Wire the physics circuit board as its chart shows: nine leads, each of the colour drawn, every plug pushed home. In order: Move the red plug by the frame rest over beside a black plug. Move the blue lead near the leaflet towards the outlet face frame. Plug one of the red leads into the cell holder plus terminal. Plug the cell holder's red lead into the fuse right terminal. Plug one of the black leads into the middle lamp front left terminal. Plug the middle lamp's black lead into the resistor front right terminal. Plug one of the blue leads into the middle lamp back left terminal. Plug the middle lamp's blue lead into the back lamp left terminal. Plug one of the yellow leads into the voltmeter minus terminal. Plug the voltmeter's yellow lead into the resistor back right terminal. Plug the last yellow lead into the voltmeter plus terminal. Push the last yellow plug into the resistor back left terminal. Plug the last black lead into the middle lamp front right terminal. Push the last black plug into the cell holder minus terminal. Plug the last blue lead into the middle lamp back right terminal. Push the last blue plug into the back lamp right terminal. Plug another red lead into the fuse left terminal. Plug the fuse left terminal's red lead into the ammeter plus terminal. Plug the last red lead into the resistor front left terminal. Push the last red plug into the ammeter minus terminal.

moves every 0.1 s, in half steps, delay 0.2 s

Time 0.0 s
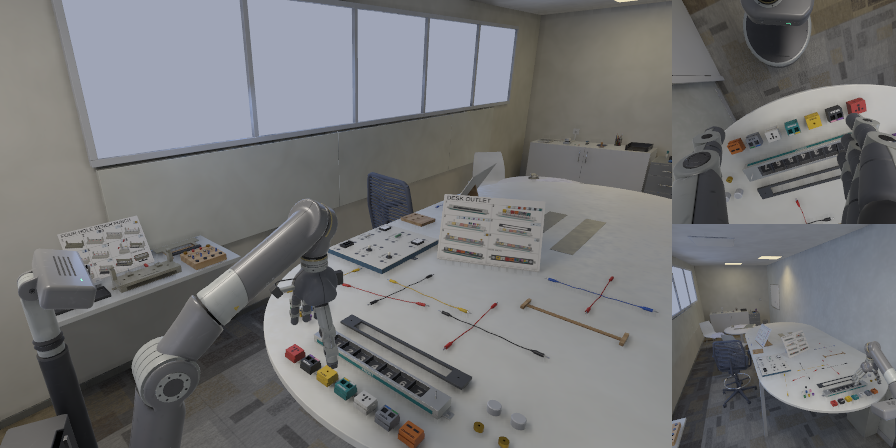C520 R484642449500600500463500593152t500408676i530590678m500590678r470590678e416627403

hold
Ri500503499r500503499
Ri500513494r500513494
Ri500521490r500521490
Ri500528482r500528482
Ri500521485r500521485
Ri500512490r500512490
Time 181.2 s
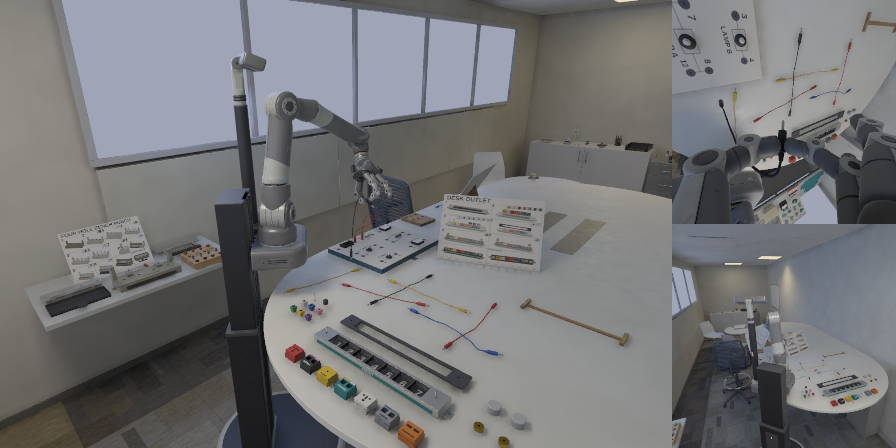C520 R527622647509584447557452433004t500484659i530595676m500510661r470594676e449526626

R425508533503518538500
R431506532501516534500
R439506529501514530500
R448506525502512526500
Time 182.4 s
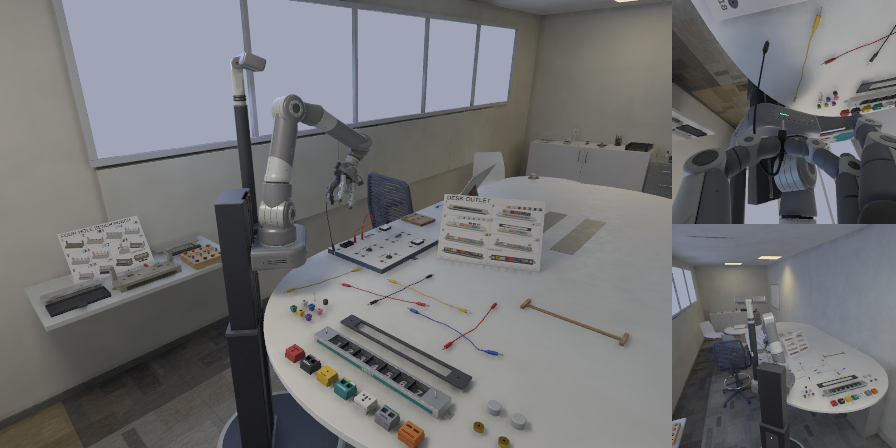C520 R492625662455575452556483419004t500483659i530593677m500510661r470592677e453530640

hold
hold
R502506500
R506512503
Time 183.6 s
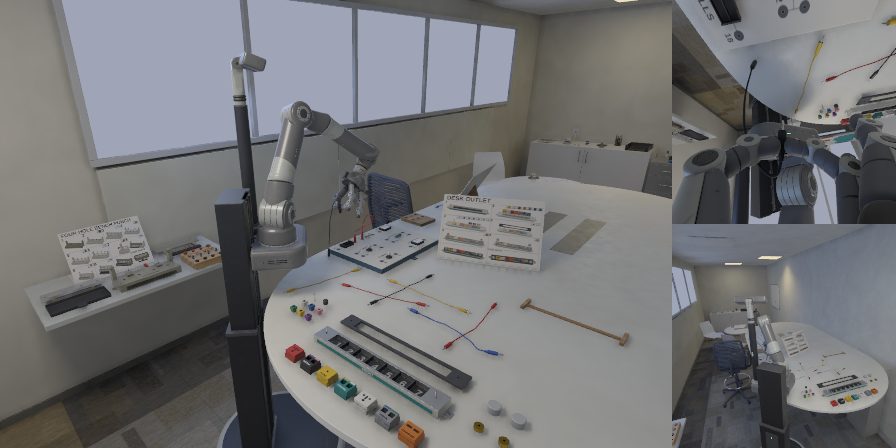C520 R502639669454575452556483419004t500484659i530594677m500510661r470594676e459538655

R572574549t500515490m500477484
R576578551t500516489m500475482
R574574551
R570570548
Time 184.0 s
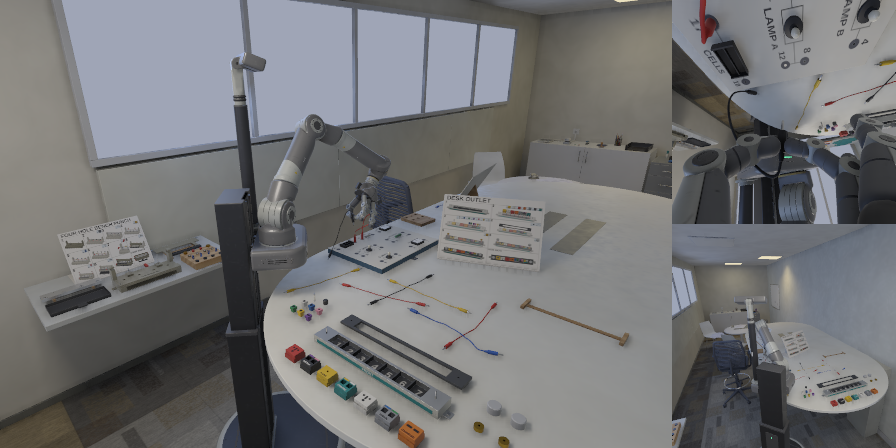C520 R517654680454574452557483419004t500484659i530595677m500510661r470595676e471552671

R563564542
R555556537
R547548532
R540542526
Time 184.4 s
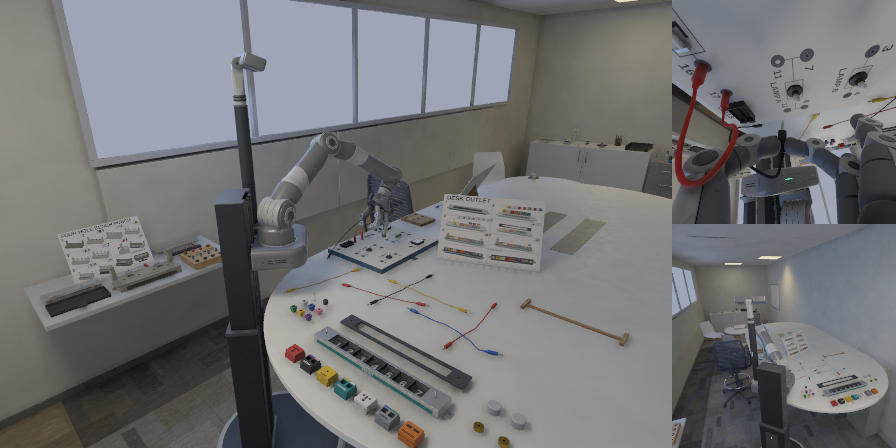C520 R532670690454574452556483419004t500484659i530595677m500510661r470595676e485571680

R532534521
R525526516
R515518511t500516490m500476484r500499500
R507512507t500514491m500479486
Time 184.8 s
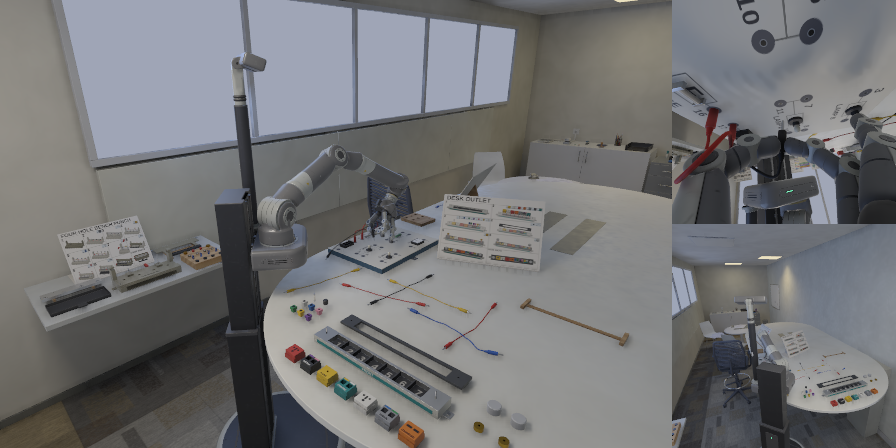C520 R539678695454575452556483419004t500484659i530595677m500510661r470595676e493585683

Rt500511493i500498500m500484490r500497501
R502500500t500509495m500487492r500498501
Rr500500501
Rr500501500
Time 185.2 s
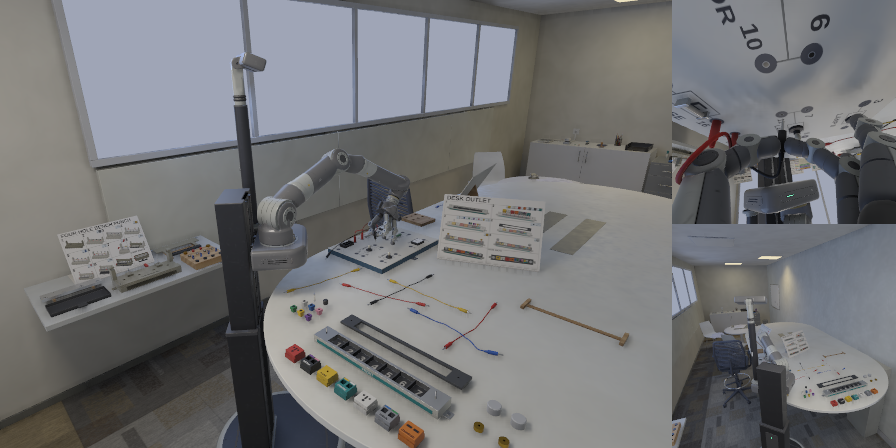C520 R542681697454575452556483419003t500484659i530594677m500510661r470593677e496589683

hold
hold
hold
hold
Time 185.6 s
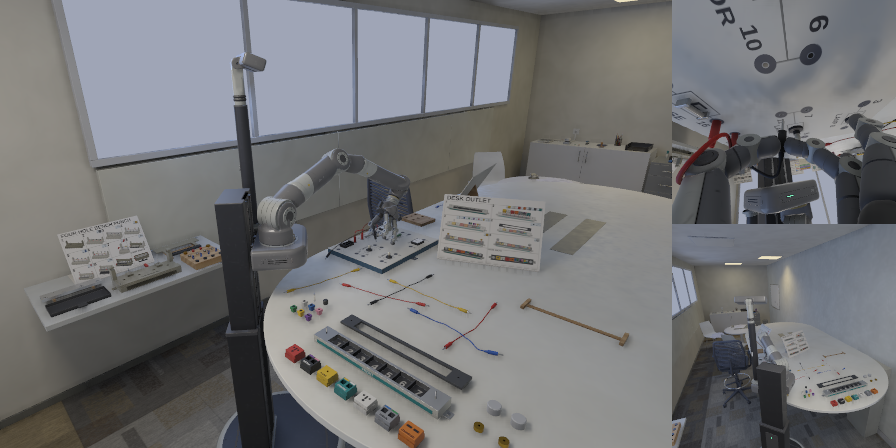C520 R542681697454575453556483419003t500484659i530593677m500510661r470593677e496589683

R496506498
R492512495
R492512497
R494508497
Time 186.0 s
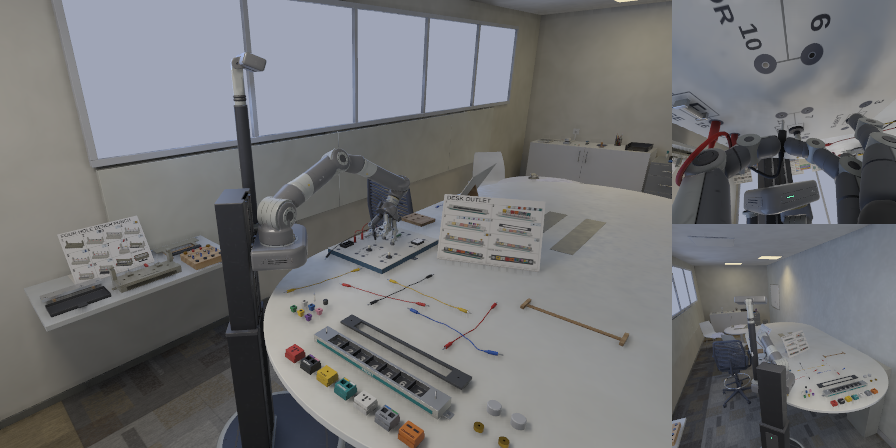C520 R541682696454575453556483419003t500484659i530593677m500510661r470593677e496589683

R494508495
R496506496
R498504498
R498502498
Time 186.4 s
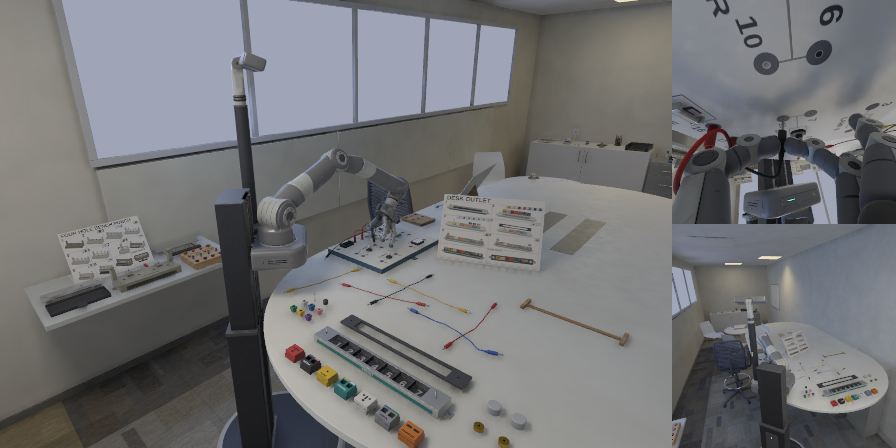C520 R540684696454575453556483419003t500484659i530593677m500510661r470593677e495589684

R498504498
R500506500
hold
hold
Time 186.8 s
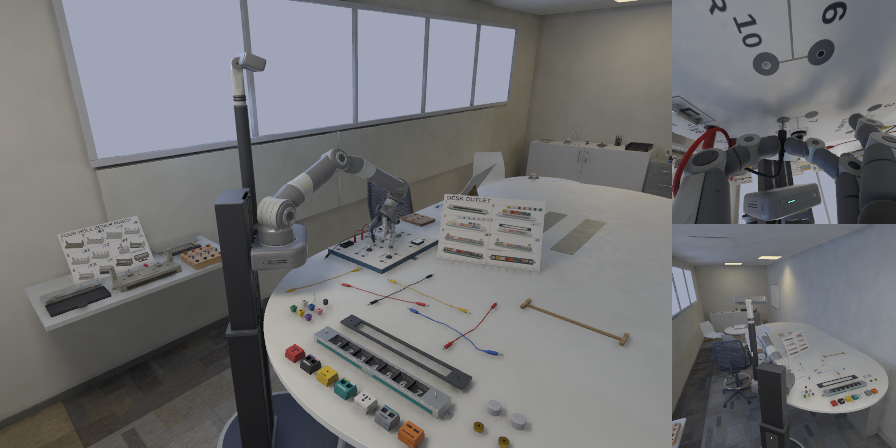C520 R540685696454575453556483419003t500484659i530593677m500510661r470593677e495589684

hold
hold
Rt500510494i500501500m500485491r500501499
hold
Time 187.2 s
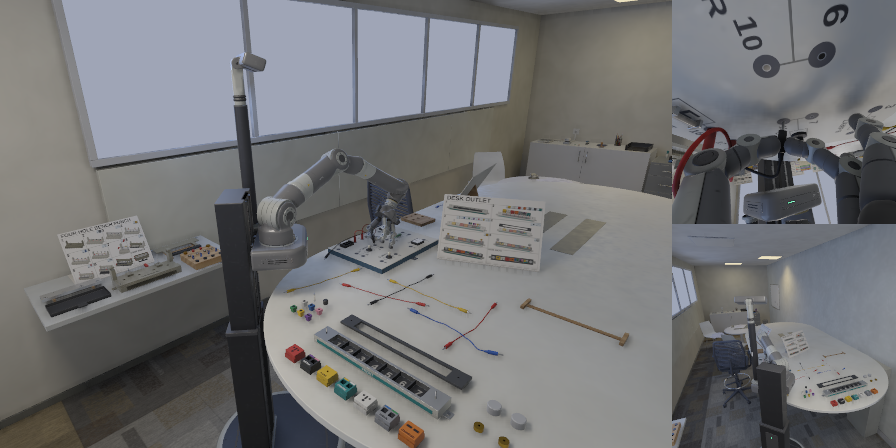C520 R540685696454575453556483419004t500483659i530593677m500510661r470593677e495589684

Rm500486492
Rt500509494
hold
R504500498
R506500497
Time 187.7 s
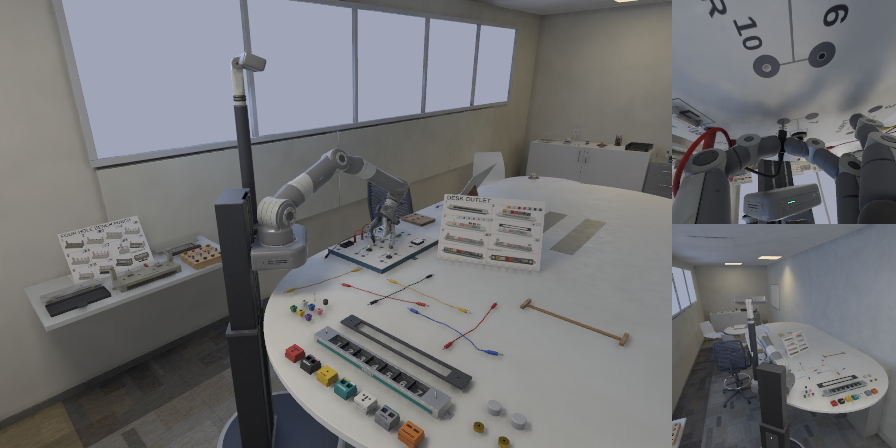C520 R540685696454575453556483419004t500483659i530594677m500510661r470594676e495589684

R508502497t500510494m500485491
R508502497
hold
Rt500511493m500483489
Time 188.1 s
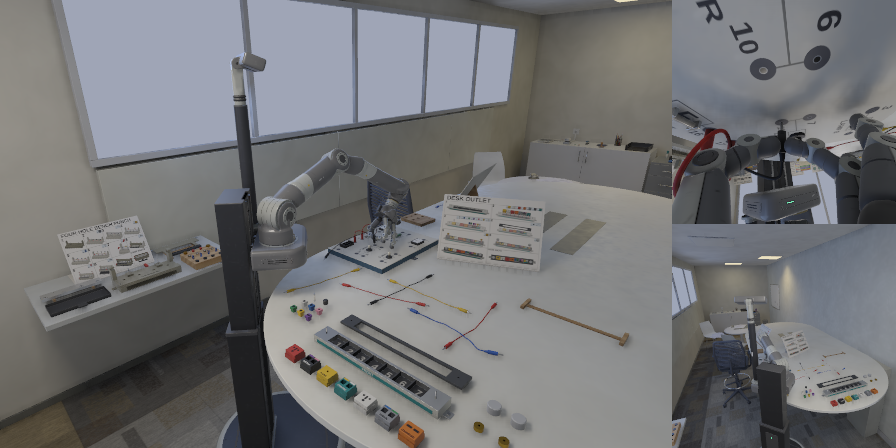C520 R541685695454575453556483419004t500484659i530594677m500511661r470594676e496590684

Rt500513492m500480487
Rt500514491m500478485
Rt500516490m500476483
Rt500517489m500474481
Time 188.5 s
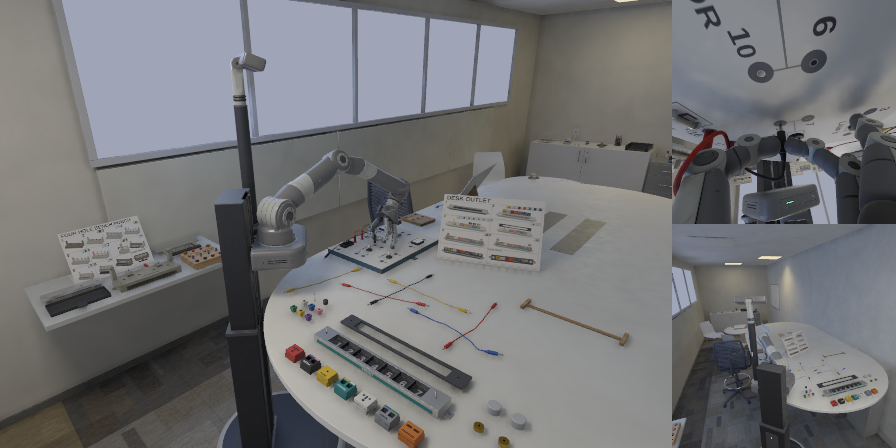C520 R542685695454575453556483419004t500484659i530594677m500511662r470594676e496590684

hold
hold
hold
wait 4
R504502498
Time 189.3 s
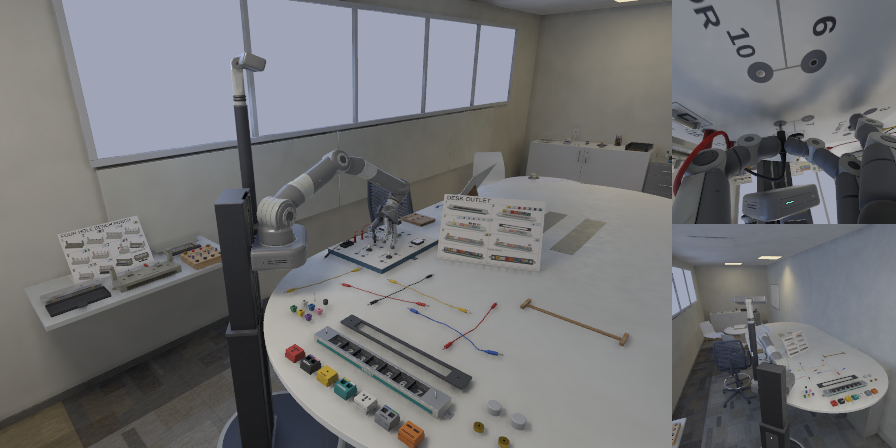C520 R542685695454575453556483419003t500484659i530594677m500511662r470594676e496590684

R504504496
R504506496
R502508498
R502510498
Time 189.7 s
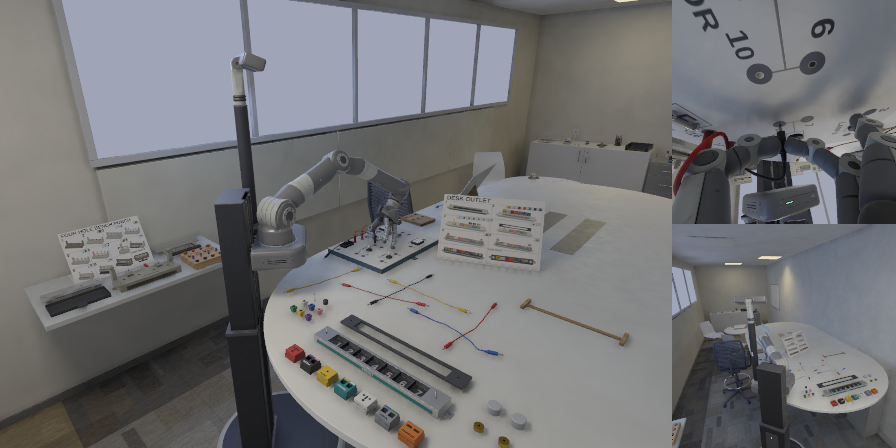C520 R542685695454575453556483419003t500484658i530594677m500511662r470594676e496591683

R502512498
R502508498
R502508498
hold
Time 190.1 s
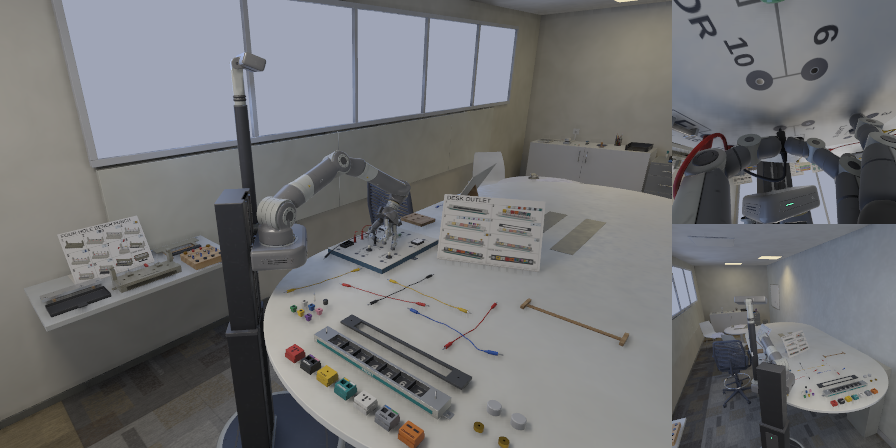C520 R542687695454575453556483419003t500484658i530594677m500511662r470594676e497592684

hold
hold
hold
hold
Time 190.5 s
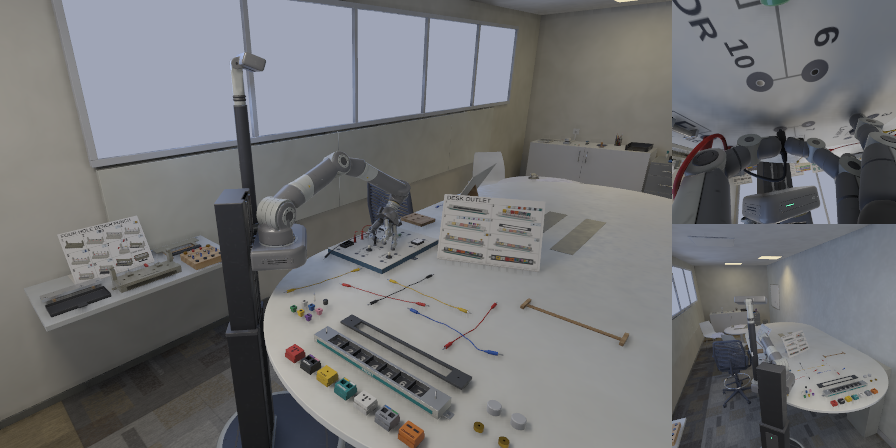C520 R542687695454575453556483419004t500484658i530594677m500511662r470594676e497592684

R502504496t500516490i500501500m500474481r500501500
R500500496500500496500t500511493i500508496m500481487r500508496e487492507
R500496496510498483500t500502497i500518490m500496494r500517491e457456512
R500490496521496470500t500495500i500528482m500507498r500523487
R498482496525498462500t500494500m500509498r500518489
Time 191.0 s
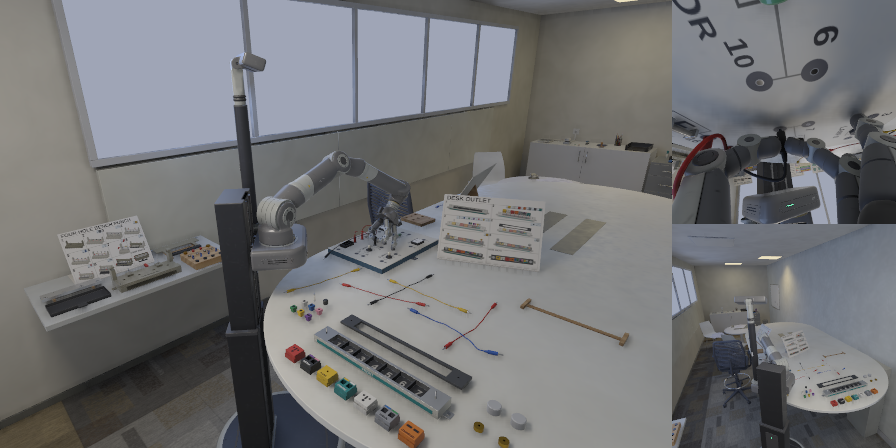C520 R542687695455576453556483419004t500484658i530596676m500511662r470596675e496591684

R496478496526498460500i500514489m500510500r500515488
R494484495525496462500t500496500m500505501r500506495
R492490497523496462500t500499500i500503497r500508493
R492494495523496462500i500504497m500499500r500503497e422430477
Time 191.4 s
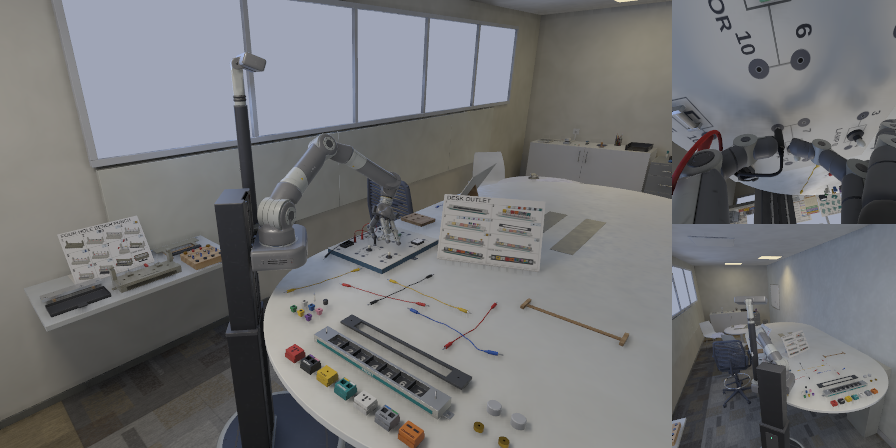C520 R542685695477592467553483417015t500479658i530622659m500518660r470618663e480571683

R492496495523496464500t500506500i500503497m500496500r500504496
R494498497514498477500m500495500
Rm500495500r500502498
R502502500t500499500m500495500
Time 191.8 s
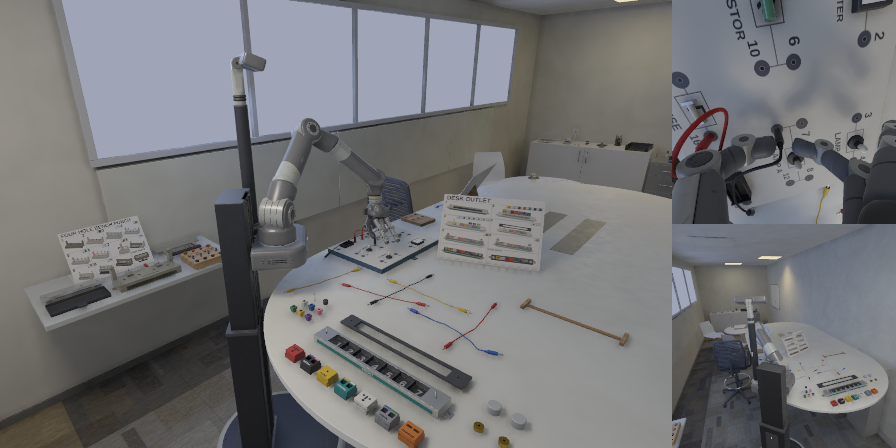C520 R541684694504599485551485415017t500479658i530624658m500519660r470622659e465555677

Rm500495500
R500500498m500495500
Rm500495500
Rm500495500
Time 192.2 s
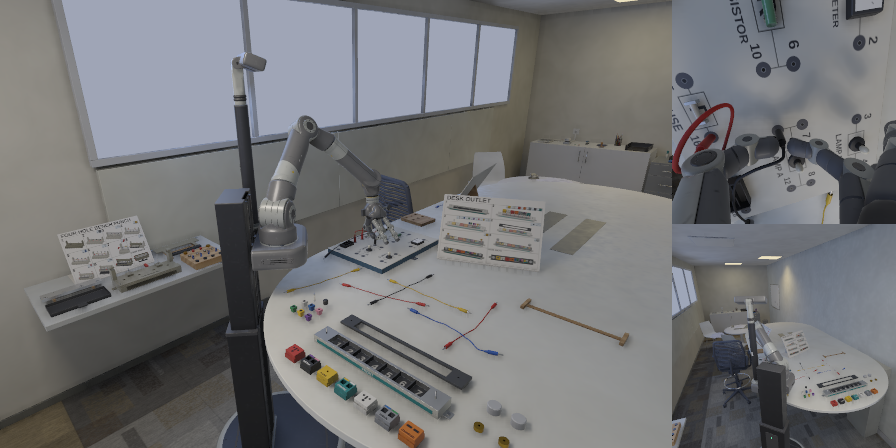C520 R541684694508599486551484415008t500481658i530625657m500513660r470624657e463554677

Rm500495500
Rt500503499m500497498
Rt500508497i500494505m500492495r500495505
Rt500512494i500493506m500487491r500493506
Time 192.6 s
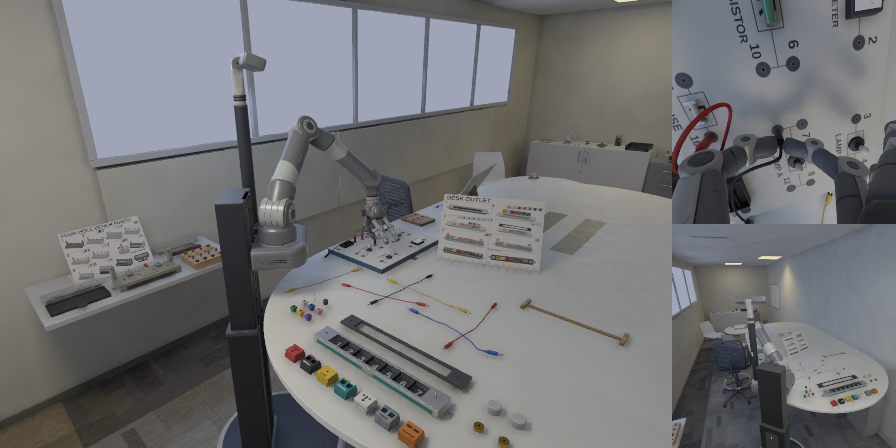C520 R541684694508599486551484415005t500480658i530625657m500509660r470624657e463554677

Rt500512494i500493506m500485490r500493506
R502502498i500492506r500491507
R502504498t500512494i500492506r500493505
R500508498i500492506r500496503
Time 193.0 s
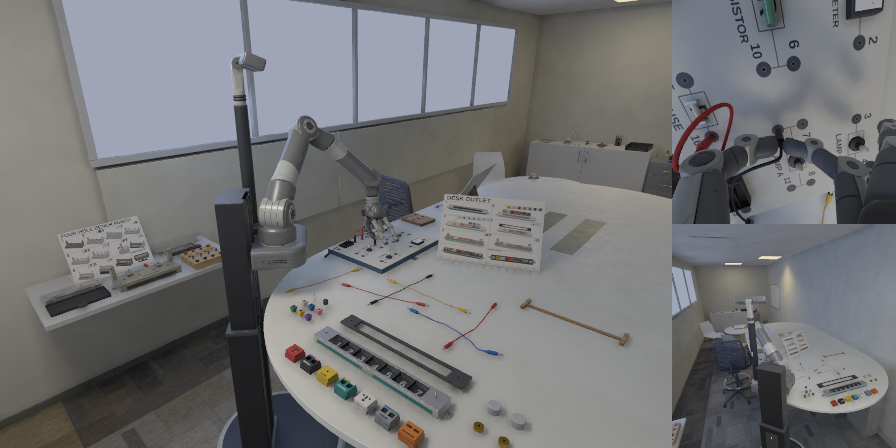C520 R541684694508599486551484415004t500481658i530619662m500508660r470617664e463554677

R500510498i500492505r500498501
R500514498i500492505
R500516498i500492505
R500518498i500492505r500497502
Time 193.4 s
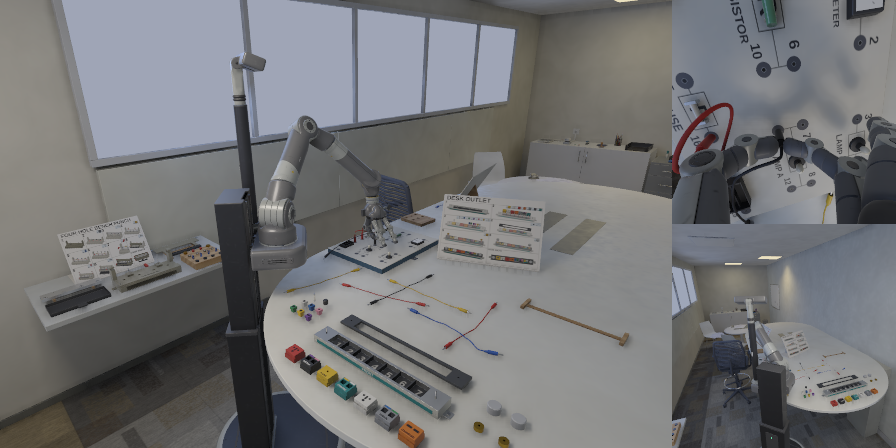C520 R541684694508599487551485415004t500481658i530610668m500509660r470608670e463554677

R500522498i500493504r500495503
R500522498
R500516498
hold
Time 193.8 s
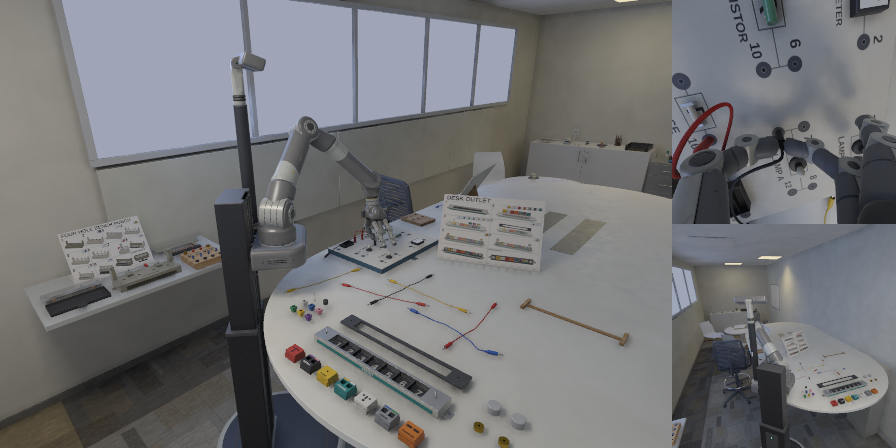C520 R541686694508599487551485415005t500482658i530601674m500510660r470606671e464555677

Ri500498500r500498501
hold
Ri500498501r500498501
Ri500498501r500498501
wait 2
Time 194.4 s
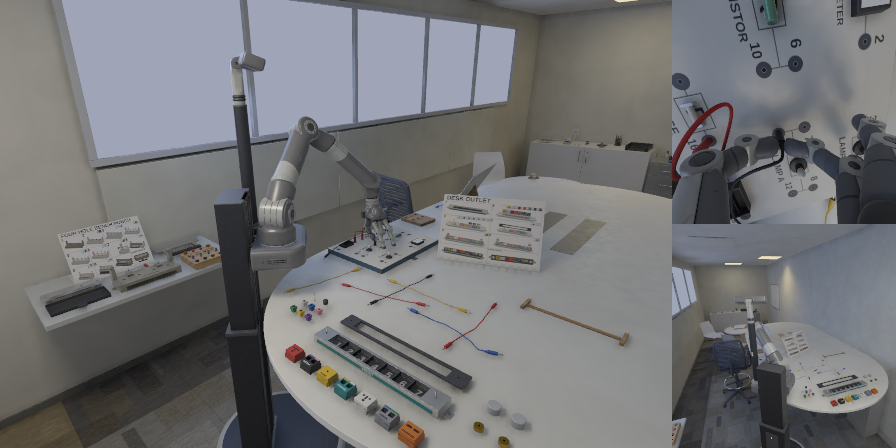C520 R541686694508599487551485415005t500482658i530597675m500510659r470601674e464555677

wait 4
R500510498r500499500
R500504498t500509496i500506497m500488494r500504497
R504500498t500501498i500517491m500500498r500514491
R510498503t500496500i500522487m500510500r500521486
R521490510t500495500i500520487m500512500r500516489
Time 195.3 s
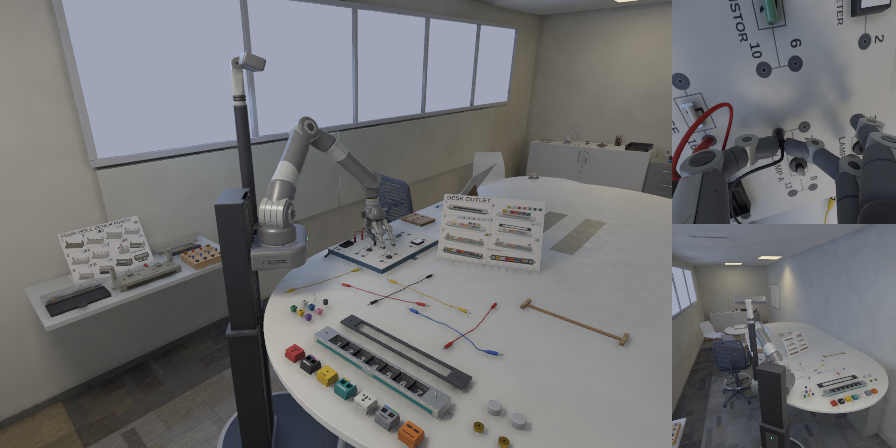C520 R541686694508599487551485415005t500482658i530595676m500509660r470600674e464555677

R533484517t500495501i500515489m500512501r500514489
R536478523t500497500i500510492m500505501
R536472523t500499500r500505496
R523462514
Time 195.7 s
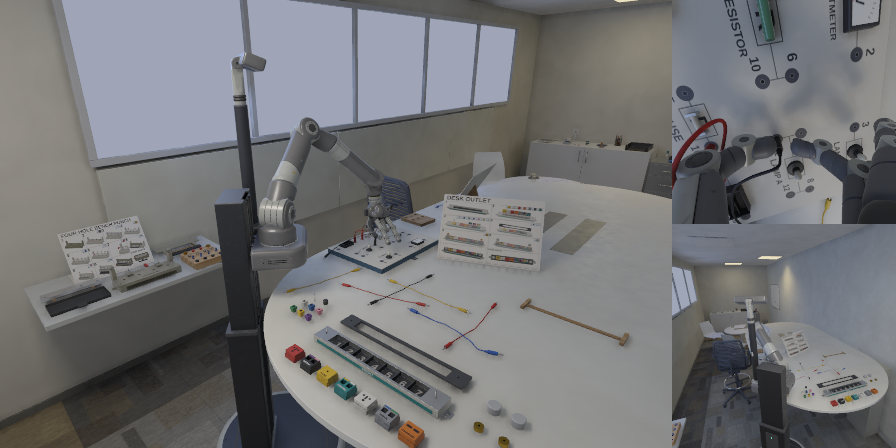C520 R546684696508599486551484415018t500478658i530619662m500520660r470620661e466557678

R508450503500496500500
R500430500499484506500
R500416498499474512500
R504414498499468514500
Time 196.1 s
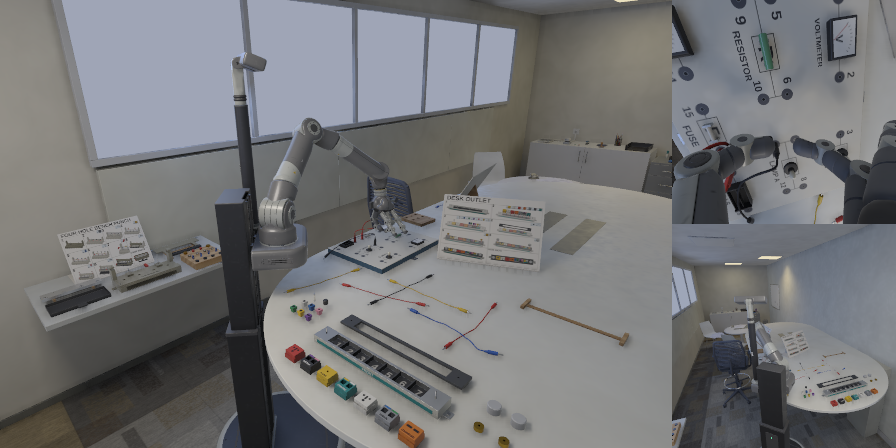C520 R551675700508599486552484416021t500477658i530624657m500521660r470625657e467556677

R504420500497464516500
R502424500496462518500
R500428502498460518500
R500430498500460518500
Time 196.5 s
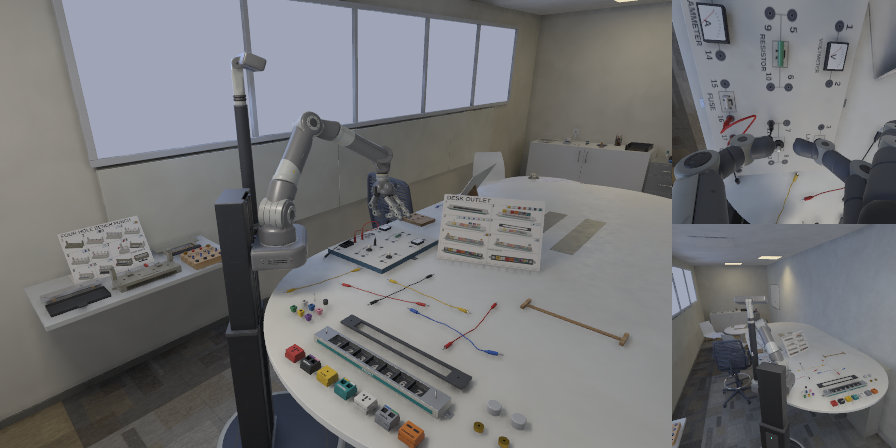C520 R551656700502599486572489431021t500477658i530624657m500521660r470625657e468549669

R496434498500460520500
R492438497502458520500
R486442497502458520500
R477446492502458520500
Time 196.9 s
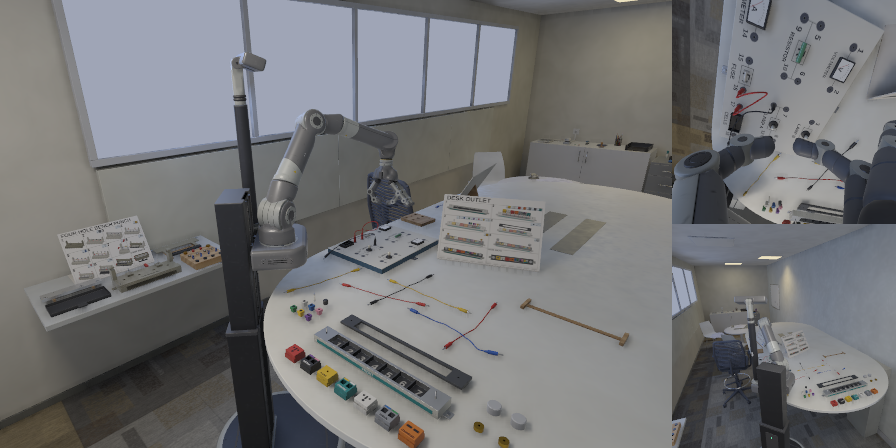C520 R550641699493599485590500457021t500477658i530624657m500521660r470625657e472546663

R469452489504458520500
R461462488506458521500
R455472486506456521500
R451478484508458521500
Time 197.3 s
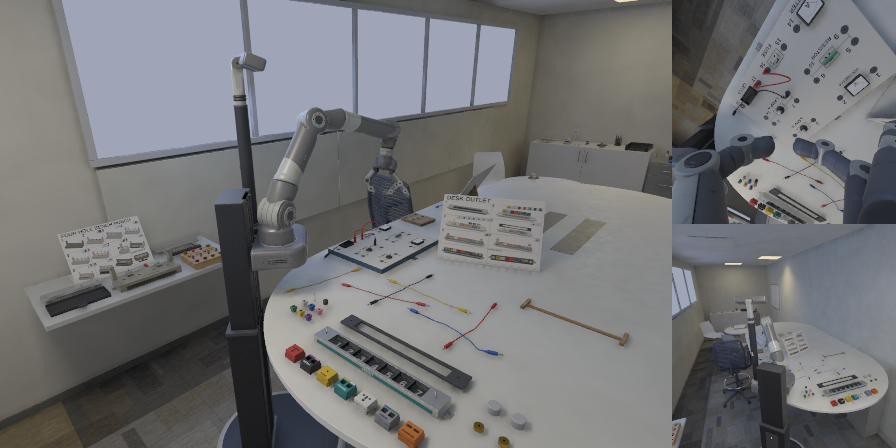C520 R545628698484597484598515489021t500477658i530624657m500521660r470625657e474543657

R449486483508458521500
R449494483508458521500
R447498485510458521500
R447500485512458521500e487488485
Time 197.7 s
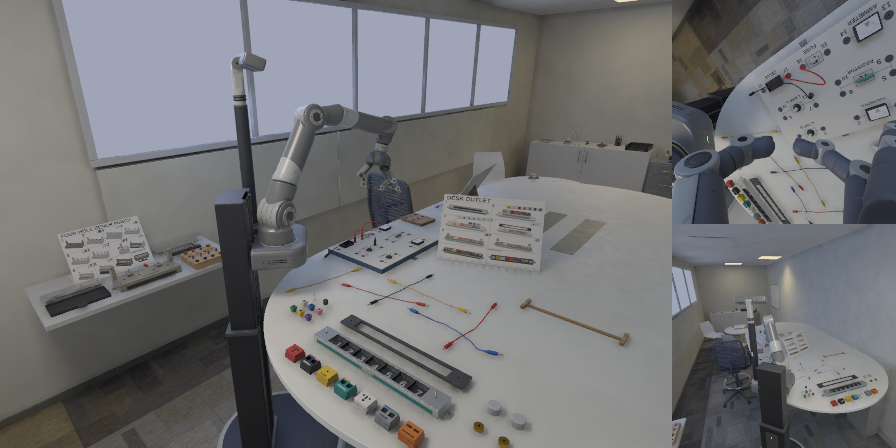C520 R534623695475595484593529523021t500477658i530624657m500521660r470625657e472539651

R447500483512460523500
R447500483514460521500
R449502483516460522500
R449504483516460522500
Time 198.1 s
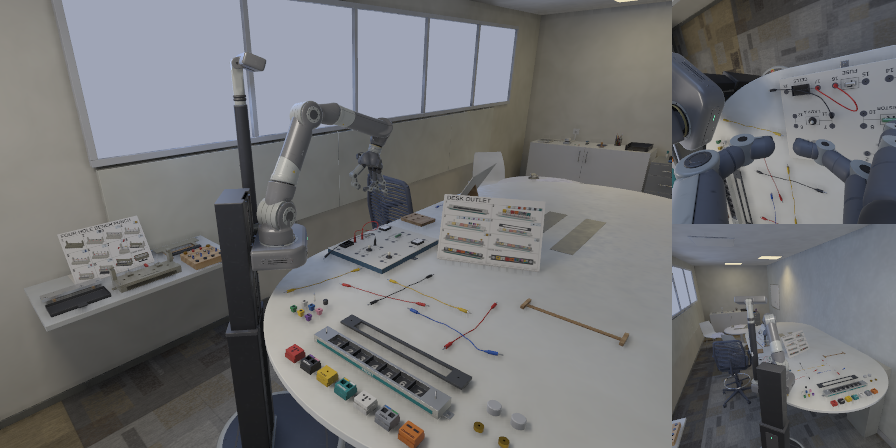C520 R524623692467593483577538551021t500477658i530624657m500521660r470625657e469536647

R449508485516460522500
R449514485518462522500
R449520485518462522500
R455530484518464522500
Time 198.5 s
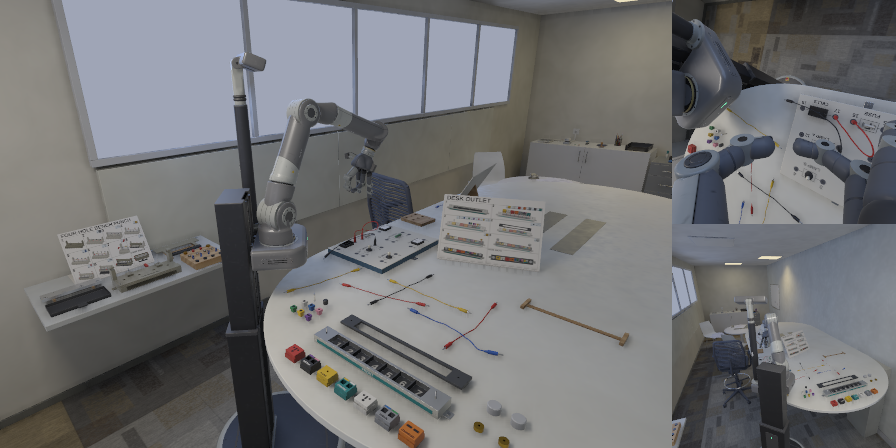C520 R511624688456588482546539579021t500477658i530624657m500521660r470625657e467534642

R461538486520464520500
R469548491522464520500
R475554492522466520500
R484560495522468520500
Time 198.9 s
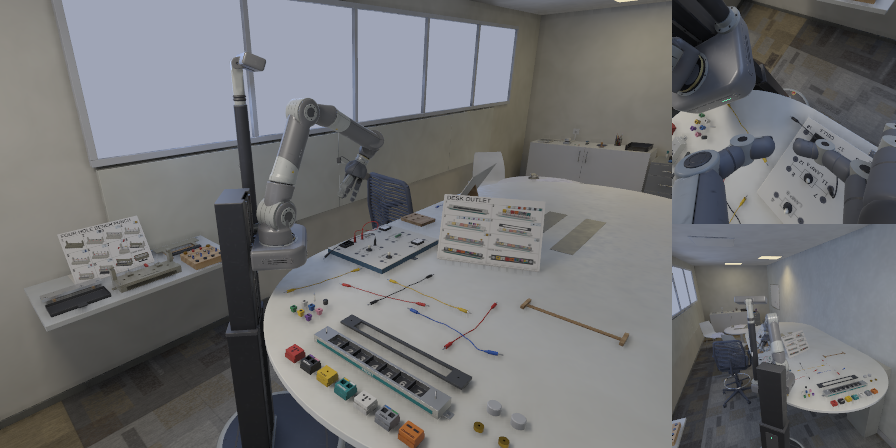C520 R500630685448583481515531594021t500477658i530624657m500521660r470625657e467533640

R492564497524468520500
R498568498524468520500e539528532
R500572498524470518500
R500576500525472516500
